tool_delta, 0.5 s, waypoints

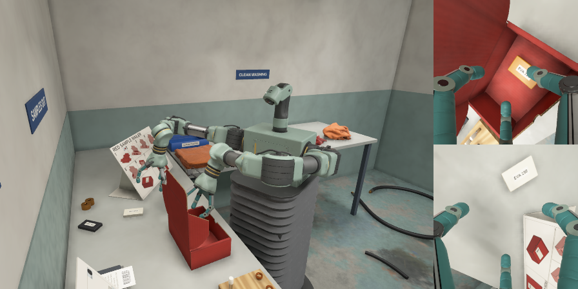R -286 569 1096, -22 98 -4, -68 -12 73, 116, tips 0 -67 147, 57 33 147, -57 33 147. L -83 573 879, -44 86 -24, -3 26 97, 71, tips 0 43 146, 37 -22 146, -38 -21 146. Base. Camera 701, 0 33 94, 100 -2 0

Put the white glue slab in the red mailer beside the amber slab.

R544526547500500500483t500509500i491495500m509494500 L500500500500500500501t500500500i500500500m500500500 B500500500
